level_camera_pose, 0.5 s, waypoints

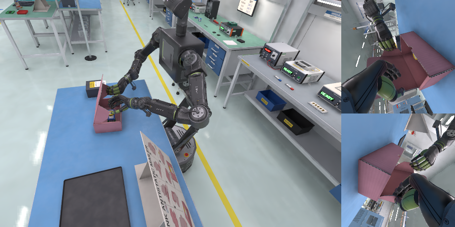R -356 729 966, -92 21 -34, 34 -3 -94, 0, tips 9 37 123, 22 48 125, 3 51 124, -12 53 121, -27 55 109. L -279 698 767, -84 46 -27, 31 1 -95, 31, tips 14 -24 124, 21 -70 125, 4 -70 125, -12 -70 121, -28 -72 109. Base. Camera 855, 5 67 74, 100 -8 0
R411682491408521466534497406000t500500500i500500500m500500500r500500500l500500500 L430675442416546473531501405031t500500500i500500500m500500500r500500500l500500500 B500500500

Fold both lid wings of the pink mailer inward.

R411683492408521466534497406000t509525489i498486493m501495498r500498499 L433674437414546478525501403035t501503500i500499500m500499500r500499500l500499500
